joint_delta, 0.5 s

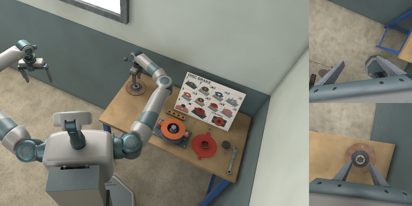R joints 95 33 -100 66 -84 85 -28, 752 -298 81, 0 0 -100, 87 -49 0, 66. L joints 118 50 -103 98 -71 97 -133, 595 324 269, 0 0 -100, 0 -100 0, 128. Torso joints 671. Base. Camera -464 -218 1442, 59 -12 -80, -8 -99 8

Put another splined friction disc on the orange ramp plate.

R458495494489482460497500 B500500500
